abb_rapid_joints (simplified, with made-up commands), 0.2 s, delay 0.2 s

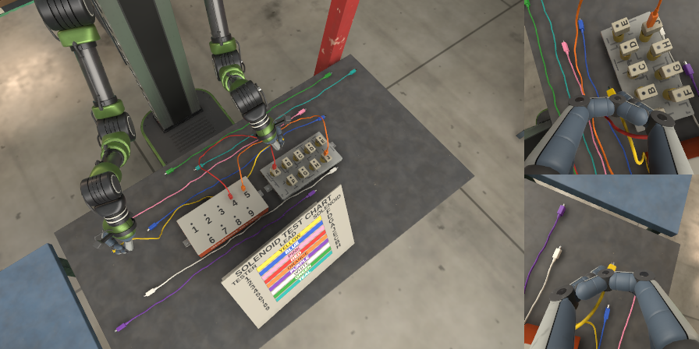R joints 20 33 97 4 -91 125, 648 -485 969, 5 -52 -85, -90 -40 19, 0, tips 0 -14 146, 12 -21 98, -12 6 142. L joints -19 27 103 -18 -93 156, 628 137 949, 8 47 -88, 90 -41 -14, 0, tips 0 15 146, 12 22 98, -12 -6 142. Torso joints 538. Base. Camera 1035 -244 1979, -30 23 -93, 58 81 1
T_ROB_R: MoveAbsJ [19.7,32.7,97.2,4.2,-91.0,124.6], v10, fine, tool0;
T_ROB_R: g_MoveTo 0.0;
T_ROB_R: Set_thumb [0.0,-14.3,146.1];
T_ROB_R: Set_index [11.5,-21.3,97.8];
T_ROB_R: Set_middle [-11.5,6.4,142.1];
T_ROB_L: MoveAbsJ [-18.9,27.0,103.3,-17.6,-93.0,155.9], v10, fine, tool0;
T_ROB_L: g_MoveTo 0.0;
T_ROB_L: Set_thumb [0.0,14.9,146.0];
T_ROB_L: Set_index [11.5,21.7,97.6];
T_ROB_L: Set_middle [-11.5,-6.2,141.9];
Set_torso [538.4];
Set_base [0.0,0.0,0.0];

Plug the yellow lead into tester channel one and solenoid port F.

T_ROB_R: MoveAbsJ [17.5,39.9,97.6,20.8,-101.3,139.9], v400, fine, tool0;
T_ROB_R: Set_thumb [0.0,-2.5,142.2];
T_ROB_R: Set_index [11.5,-21.3,98.3];
T_ROB_R: Set_middle [-11.5,-9.0,132.6];
T_ROB_L: MoveAbsJ [-10.9,37.9,98.4,3.3,-93.5,161.9], v500, fine, tool0;
T_ROB_L: Set_thumb [0.0,4.1,142.1];
T_ROB_L: Set_index [11.5,21.3,96.9];
T_ROB_L: Set_middle [-11.5,9.7,133.0];
